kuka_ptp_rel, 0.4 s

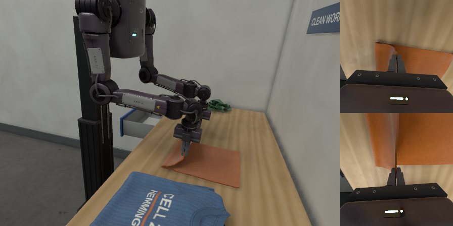R joints 1 -1 -6 87 -24 -91 -60, 431 -152 897, -6 0 -100, 100 0 -6, 3. L joints 4 -2 -20 82 23 -91 87, 443 114 897, -6 0 -100, 100 -1 -6, 3. Torso joints 940. Base. Camera 554 -921 1372, -24 90 -36, 96 28 7

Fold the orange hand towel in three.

R: PTP_REL {A1 9.03, A2 0.29, A3 -0.63, A4 -15.62, A5 1.29, A6 4.63, A7 -1.00}
R: GRIP(0.8)
L: PTP_REL {A1 8.66, A2 -4.19, A3 4.92, A4 -16.64, A5 -2.73, A6 5.09, A7 -1.21}
L: GRIP(0.0)
